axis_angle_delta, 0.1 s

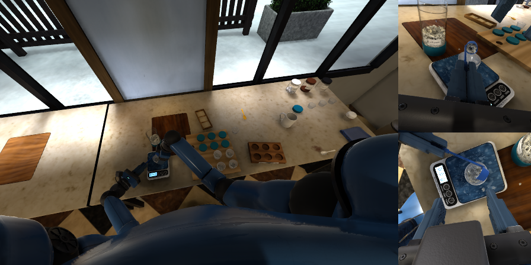R 460 139 159, 8 42 -91, 98 -17 0, 66. L 445 252 105, 73 -64 -25, -67 -75 -2, 6. Base. Head -10 57. Camera 99 -12 922, 53 -10 -84, -18 -98 0

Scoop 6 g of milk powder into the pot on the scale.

right position: 0.0 0.0 0.0
left position: 0.0 0.0 0.0; rotation: 0.44 0.78 -0.44 0.1; gripper: 0.0
base: 0.0 0.0 0.0
head: 0.0 -0.1
